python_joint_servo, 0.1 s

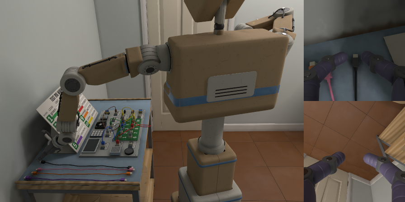R joints 112 43 -113 136 -71 -4 76, 321 -253 231, 17 4 -98, -26 97 0, 26, tips 0 -21 146, 0 21 147. L joints 33 83 -121 73 20 -35 -117, 156 806 49, 34 69 -64, 90 -44 0, 18, tips 0 17 146, 0 -17 147. Torso joints 659. Base. Camera -842 430 772, 88 -16 -45, -20 -98 -5
right.servo_j([1.947, 0.744, -1.965, 2.366, -1.243, -0.078, 1.320])
right.gripper.move(0.026)
right.move_thumb(0.000, -0.021, 0.146)
right.move_index(0.000, 0.021, 0.147)
left.servo_j([0.572, 1.452, -2.116, 1.278, 0.343, -0.609, -2.047])
left.gripper.move(0.018)
left.move_thumb(0.000, 0.017, 0.146)
left.move_index(0.000, -0.017, 0.147)
torso.move(0.659)
base.move(0.000, 0.000, 0.000)

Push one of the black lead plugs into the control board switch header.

right.move_thumb(0.000, -0.022, 0.146)
right.move_index(0.000, 0.022, 0.147)
left.servo_j([0.567, 1.442, -2.117, 1.268, 0.343, -0.609, -2.039])
left.gripper.move(0.019)
left.move_thumb(0.000, 0.018, 0.146)
left.move_index(0.000, -0.018, 0.147)
